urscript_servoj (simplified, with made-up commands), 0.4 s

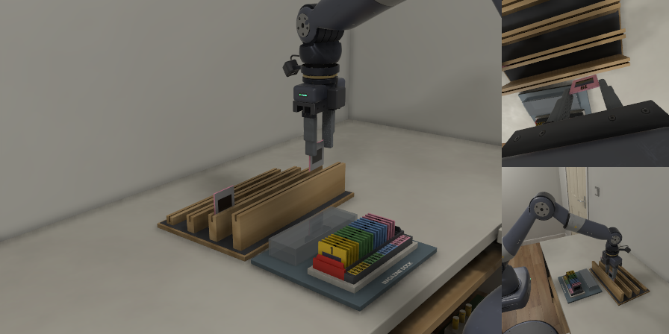R joints 9 52 60 0 67 -23, 622 -89 139, 0 0 -100, 24 -97 0, 49. Torso joints 540. Base. Camera -107 641 458, 75 -58 -33, -62 -78 -3
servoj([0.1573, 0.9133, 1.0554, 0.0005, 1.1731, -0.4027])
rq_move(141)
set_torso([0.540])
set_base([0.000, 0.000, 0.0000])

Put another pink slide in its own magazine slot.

servoj([0.1584, 0.8064, 1.2029, -0.0001, 1.1313, -0.6782])
rq_move(152)
set_base([0.000, 0.000, -0.0001])
